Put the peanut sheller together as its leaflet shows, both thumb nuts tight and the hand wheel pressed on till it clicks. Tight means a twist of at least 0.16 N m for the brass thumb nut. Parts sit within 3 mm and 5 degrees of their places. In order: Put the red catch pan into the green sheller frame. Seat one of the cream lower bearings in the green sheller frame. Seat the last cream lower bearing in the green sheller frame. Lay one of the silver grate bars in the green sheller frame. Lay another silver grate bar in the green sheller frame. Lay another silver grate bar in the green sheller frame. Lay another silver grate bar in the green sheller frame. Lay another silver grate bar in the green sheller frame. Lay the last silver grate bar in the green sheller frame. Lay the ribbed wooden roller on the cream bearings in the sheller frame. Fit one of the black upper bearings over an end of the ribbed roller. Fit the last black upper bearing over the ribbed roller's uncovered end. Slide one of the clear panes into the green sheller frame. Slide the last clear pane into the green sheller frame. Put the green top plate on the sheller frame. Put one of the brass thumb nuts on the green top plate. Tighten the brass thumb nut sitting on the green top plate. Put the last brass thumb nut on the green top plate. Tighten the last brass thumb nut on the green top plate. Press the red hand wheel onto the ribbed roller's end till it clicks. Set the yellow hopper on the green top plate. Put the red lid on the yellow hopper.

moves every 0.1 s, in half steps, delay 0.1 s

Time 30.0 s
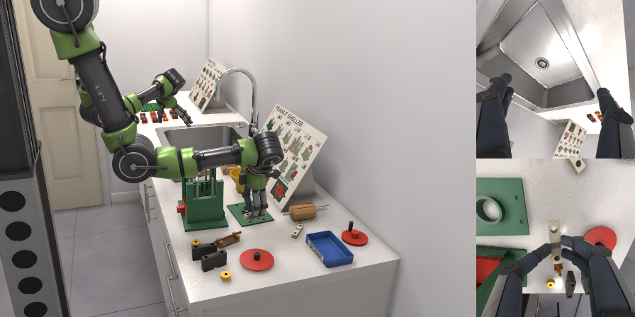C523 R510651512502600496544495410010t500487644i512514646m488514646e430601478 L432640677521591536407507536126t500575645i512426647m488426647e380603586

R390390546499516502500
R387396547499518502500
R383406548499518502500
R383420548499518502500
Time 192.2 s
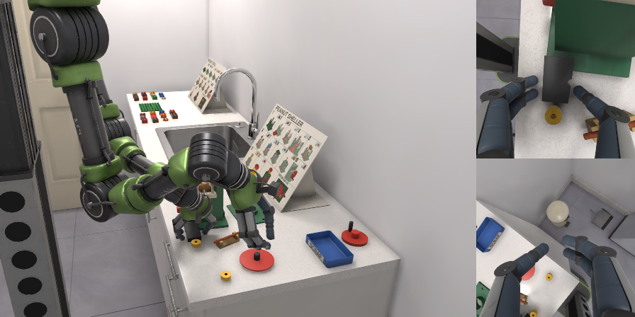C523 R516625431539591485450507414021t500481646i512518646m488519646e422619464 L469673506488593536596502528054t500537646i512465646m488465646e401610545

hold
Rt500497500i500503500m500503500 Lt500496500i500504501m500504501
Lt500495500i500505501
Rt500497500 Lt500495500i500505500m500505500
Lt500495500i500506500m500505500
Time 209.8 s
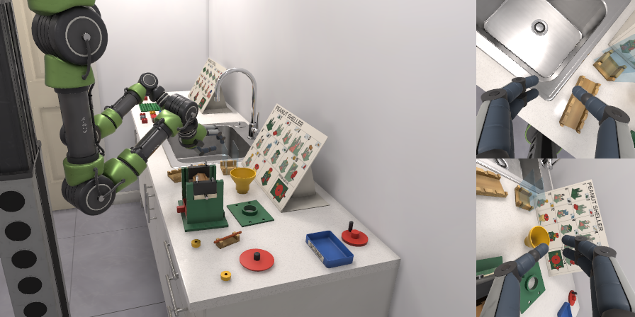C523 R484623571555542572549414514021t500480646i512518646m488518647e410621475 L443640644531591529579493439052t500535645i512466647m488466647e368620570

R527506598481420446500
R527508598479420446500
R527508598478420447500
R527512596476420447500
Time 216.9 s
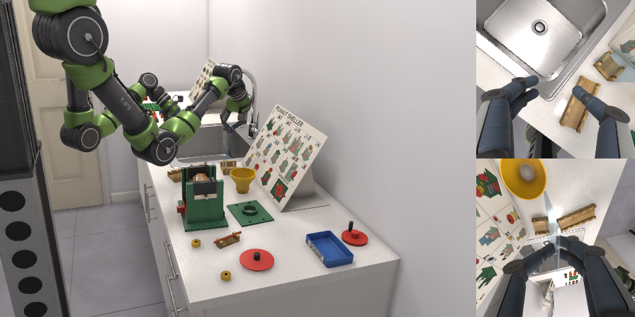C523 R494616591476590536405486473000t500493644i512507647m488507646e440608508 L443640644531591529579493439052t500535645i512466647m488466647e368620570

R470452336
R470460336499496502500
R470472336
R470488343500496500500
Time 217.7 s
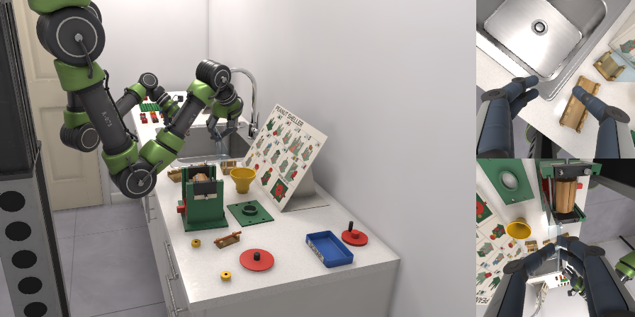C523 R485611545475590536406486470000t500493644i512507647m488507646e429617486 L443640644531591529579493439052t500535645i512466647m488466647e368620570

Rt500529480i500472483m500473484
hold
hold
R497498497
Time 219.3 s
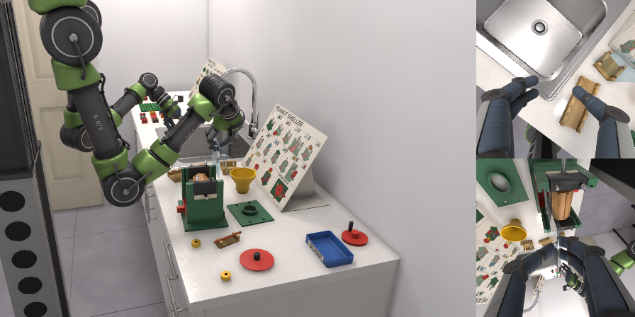C523 R485615540469584544407483467000t500493644i512507646m488507646e425619481 L443640644531591529579493439052t500535645i512466647m488466647e368620570

R499506498494500498500
R497504503492500498500
R496504507489500497500
R495504509487500496500
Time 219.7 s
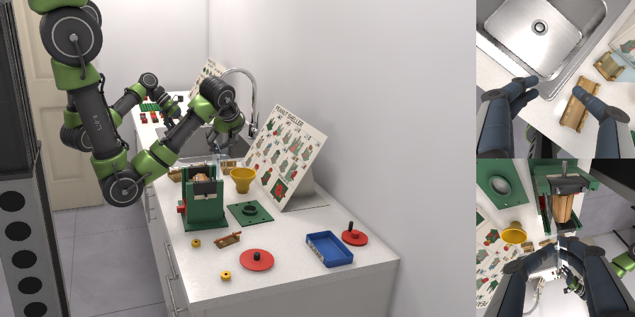C523 R485616540469586542407483467000t500493644i512507646m488507646e425619482 L443640644531591529579493439052t500535645i512466647m488466647e368620570

R495504511487500496500
R495504509489500497500
R496506507490500497500
R496510505
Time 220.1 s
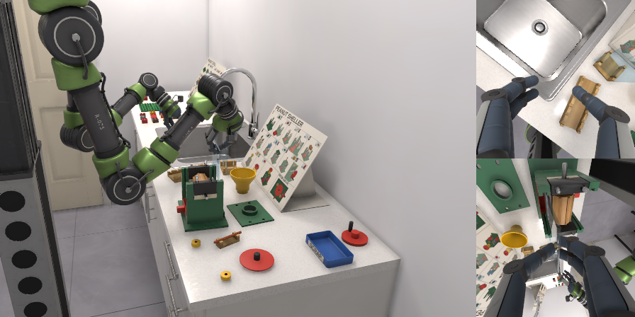C523 R485617542471589535407482469000t500493644i512507646m488507646e426618483 L443640644531591529579493439052t500535645i512466647m488466647e368620570

R497510503
hold
R498502499
Rt500529481m500473483
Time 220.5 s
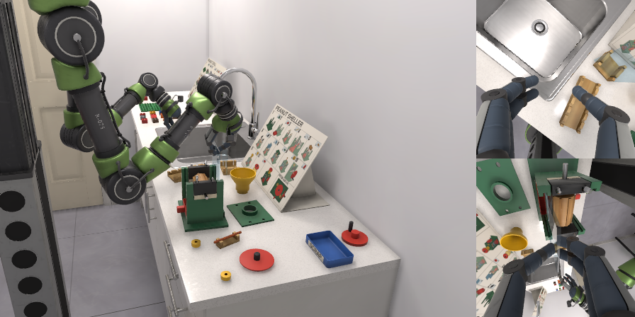C523 R485619543472590533407482469000t500493644i512507646m488507646e426618483 L443640644531591529579493439052t500535645i512466647m488466647e368620570

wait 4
R498500499
hold
hold
hold
R496520499
R496540499
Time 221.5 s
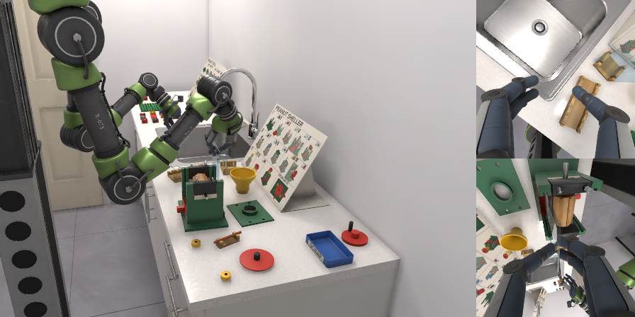C523 R485619543472590534407482469000t500493644i512507646m488507646e425619483 L443640644531591529579493439052t500535645i512466647m488466647e368620570

R497560497
R497568497
R499570498
R496572499
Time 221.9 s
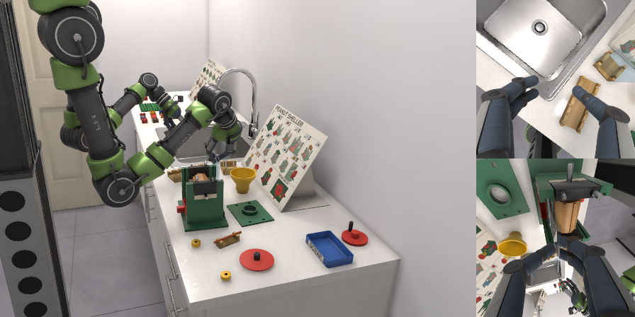C523 R485627543472590533407482469000t500493644i512507646m488507646e421619481 L443640644531591529579493439052t500535645i512466647m488466647e368620570

R498566499
R496558499
R497544497
R497532497
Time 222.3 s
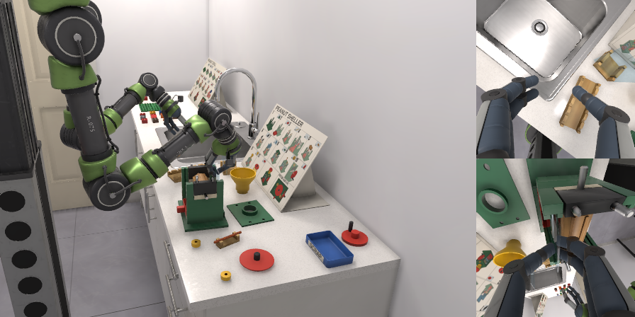C523 R485640543471590533407482469000t500493644i512507646m488507646e416620478 L443640644531591529579493439052t500535645i512466647m488466647e368620570

hold
hold
hold
hold
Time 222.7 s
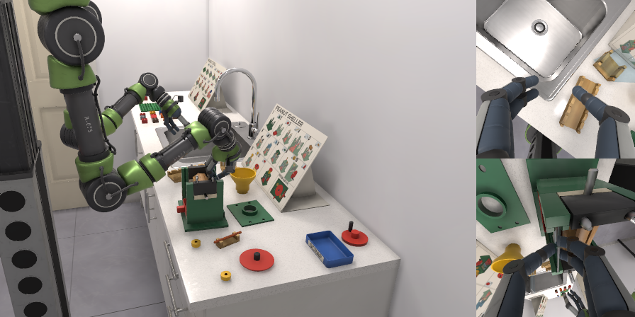C523 R485643543472590534407482469000t500493644i512507646m488507646e415620477 L443640644531591529579493439052t500535645i512466647m488466647e368620570

Rt500515493i500485493m500485493 L488490505491488503500
Rt500501500i500499500m500499500 L473482513479476506500
Rt500499500i500501500m500501500 L446478527467458511500
R498502499t500498500i500503500m500503500 L421482541459444517500
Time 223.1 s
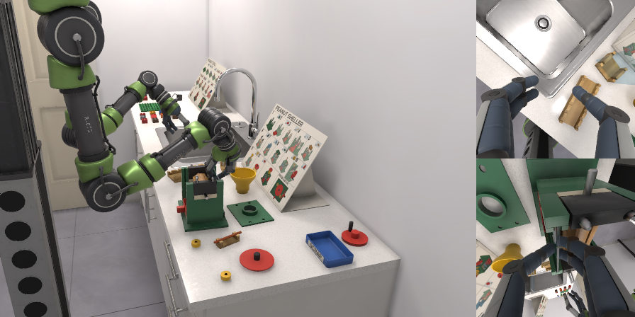C523 R484642543472590534407482469001t500490645i512508647m488508647e415620477 L440638645525594523586490449052t500535645i512466647m488466647e370620573

Rt500497499i500504499m500503499 L403492550458436523500
Rt500494500i500507500m500506500 L401502550458434527500
Rt500493500i500506500 L421512539465442525500
R498494499t500496501 L446516527475454522500
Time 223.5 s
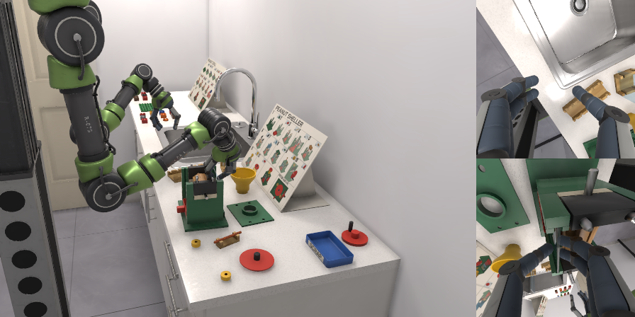C523 R484643543472590533407482469012t500485645i512514647m488513646e415620477 L424638653507600506599494485052t500535645i512466647m488466647e374621580

R499476498m500502500 L471512514485472514500
R499456502
R502442528
R502442561500502500500
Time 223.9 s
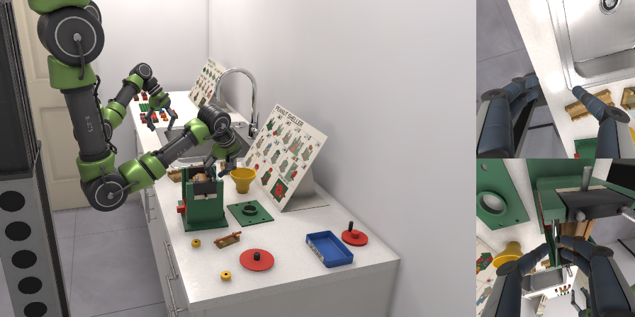C523 R485638544472590534407482469015t500483645i512516647m488515646e417620478 L421640655501600499600499497052t500535645i512466647m488466647e374620582

R503452599
R505464627501502498500 L498500499
R505474643
R505480650502502499500
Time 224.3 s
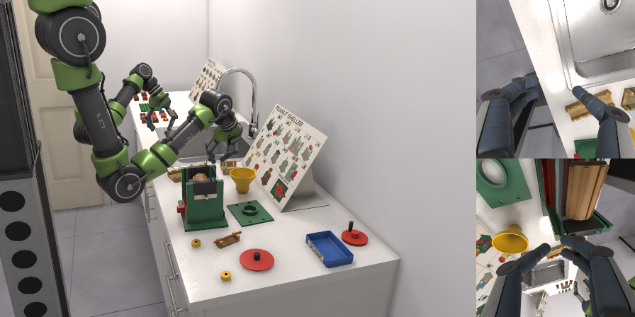C523 R486631563473590534406483470015t500483645i512516647m488515646e426618489 L421640655500600500600500497052t500535645i512466647m488466647e374620582

R504486652
R507490650502504499500
R507496650
R507500650
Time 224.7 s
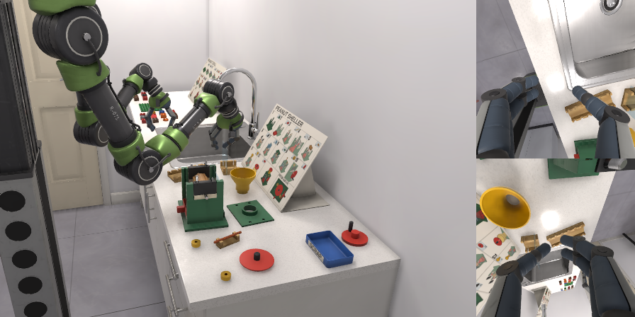C523 R487630588473590534406483471015t500483645i512516647m488515646e434612504 L420640655500600500600500497052t500535645i512466647m488466647e374620582

R507506650
R505514650502502499500
R507524644503504497500
R504536631
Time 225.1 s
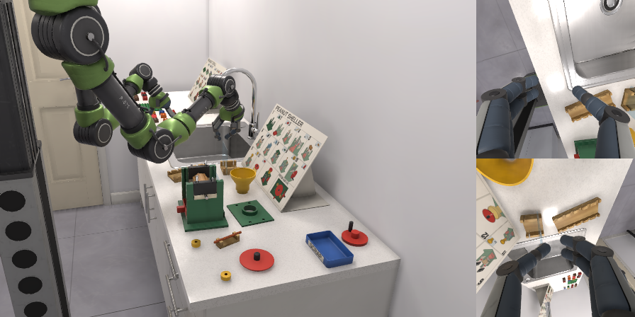C523 R488632614473590535406483472015t500483645i512516647m488515646e440602520 L420640655500600500600500497052t500535645i512466647m488466647e374620582

R505546602
R502552568
R500540534501502498500
hold
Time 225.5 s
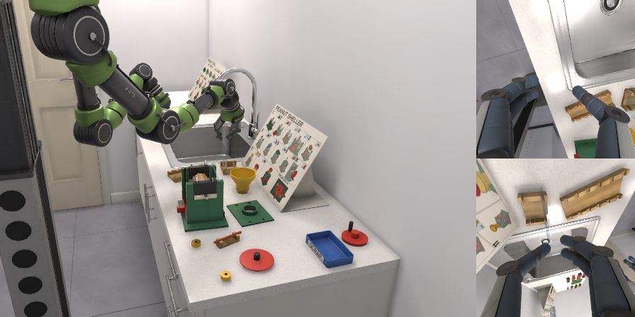C523 R489639628474590535405484473015t500483645i512516647m488515646e442594529 L420640655500600500600500497052t500535645i512466647m488466647e374620582

hold
hold
hold
hold
hold
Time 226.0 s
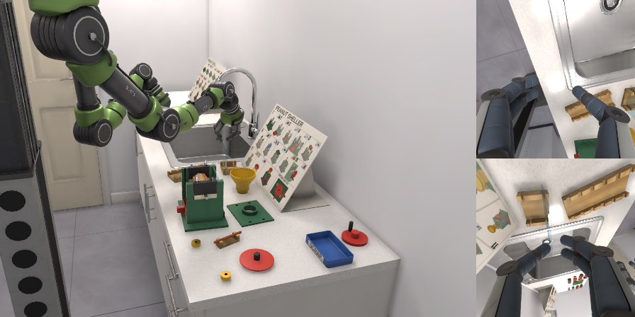C523 R489641629475590535405484473015t500483645i512516647m488515646e442594530 L420640655500600500600500497052t500535645i512466647m488466647e374620582

hold
R501498496
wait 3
R501514498
R501530498502500501500
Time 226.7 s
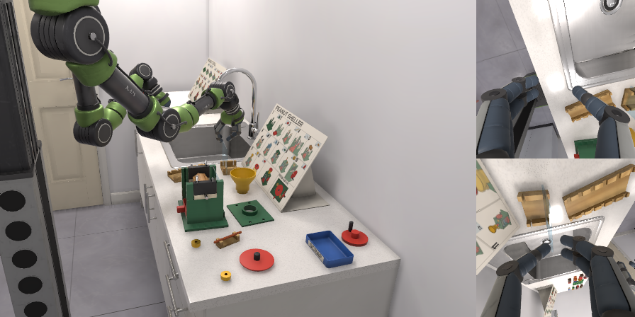C523 R489641628475590535405484473015t500483645i512516647m488515646e442594530 L420640655500600500600500497052t500535645i512466647m488466647e374620582

R501544496
R501548496
R501546496
R501536496
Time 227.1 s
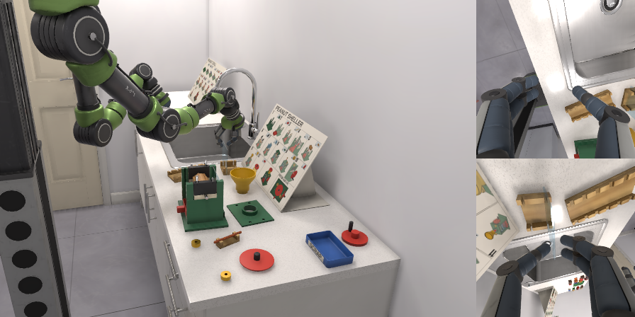C523 R490647629475590536405484473015t500483645i512516647m488515646e442594529 L420640655500600500600500497052t500535645i512466647m488466647e374620582

R499522498
hold
hold
hold
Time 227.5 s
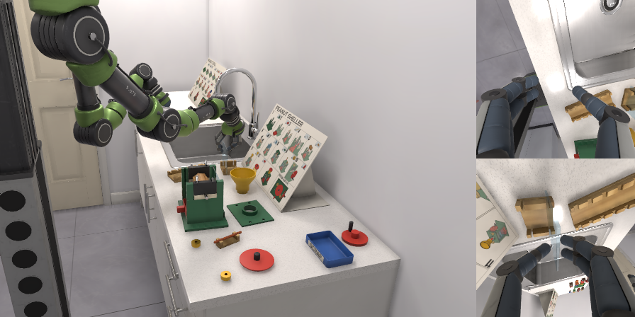C523 R490652629475590536405484473015t500483645i512516647m488515646e442594529 L420640655500600500600500497052t500535645i512466647m488466647e374620582

hold
R499498496500502500500t500505500i500495500m500495500
hold
Rt500505500i500495500
R499498498t500505500i500495500m500495500
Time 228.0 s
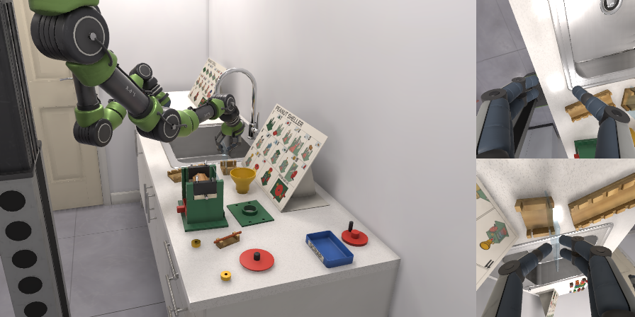C523 R490652628475590536405484474007t500487645i512512647m488512647e442594529 L420640655500600500600500497052t500535645i512466647m488466647e374620582

Rt500505500i500495500m500495500
Rt500505500i500495500m500495500
Rt500506497i500495498m500495498
Rt500519489i500485492m500485492
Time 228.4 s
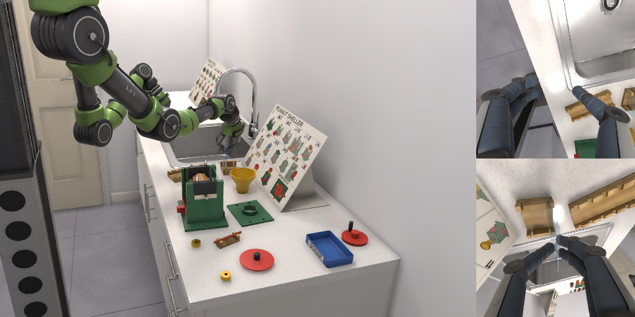C523 R490652628475590536405484474001t500491646i512508647m488509647e442594529 L420640655500600500600500497052t500535645i512466647m488466647e374620582

Rt500529480i500476486m500476486
Rt500532477i500474484m500474484
R499496498t500531479i500474485
R499494498
